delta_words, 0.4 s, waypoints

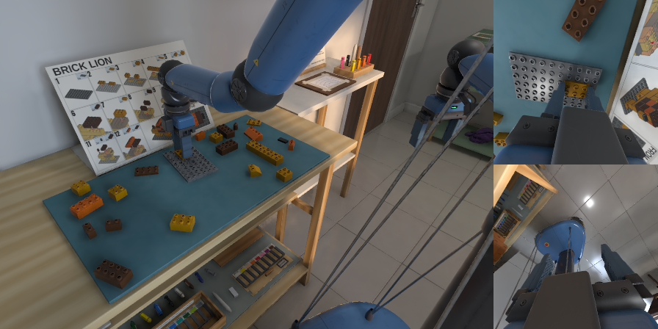R 511 434 736, 0 100 0, 98 0 21, 94. L -179 506 778, 0 100 0, -59 0 81, 40. Camera 539, 1 58 81, 100 -2 0

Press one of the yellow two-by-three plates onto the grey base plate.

R left 1 up 1 away 1 tipaway 0 L up 1 open 12
